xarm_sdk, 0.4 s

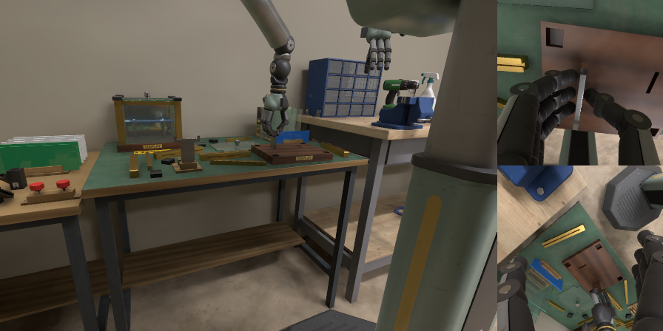R 389 -298 1123, -1 -1 -100, -83 55 1, 126, tips 0 -75 145, 23 74 147, 0 74 147, -23 74 147. L 531 20 874, 2 3 -100, -2 -100 -3, 9, tips 0 14 144, 23 -12 146, 0 -13 146, -23 -11 146. Base. Camera -308 513 1027, 87 -40 -29, -41 -91 3
right.set_servo_cartesian([389.4, -297.6, 1122.7, 179.7, -0.7, -123.6])
right.set_gripper_position(850)
right.move_thumb(0.0, -75.3, 145.1)
right.move_index(23.0, 73.6, 146.7)
right.move_middle(0.0, 73.6, 146.7)
right.move_ring(-23.0, 73.6, 146.7)
left.set_servo_cartesian([530.8, 19.6, 874.4, -178.4, -1.1, -1.1])
left.set_gripper_position(60)
left.move_thumb(0.0, 14.0, 143.6)
left.move_index(23.0, -11.6, 146.2)
left.move_middle(0.0, -12.6, 146.2)
left.move_ring(-23.0, -11.1, 146.2)
base.move(0.0, 0.0, 0.0)

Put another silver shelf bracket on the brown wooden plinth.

right.set_servo_cartesian([389.3, -298.0, 1122.7, 179.7, -0.6, -123.6])
left.set_servo_cartesian([520.6, 55.6, 916.8, -179.1, -1.2, 8.0])
left.set_gripper_position(143)
left.move_thumb(0.0, 20.3, 144.8)
left.move_index(23.0, -19.5, 146.2)
left.move_middle(0.0, -18.6, 146.2)
left.move_ring(-23.0, -19.1, 146.2)
base.move(-0.1, 0.0, 0.0)
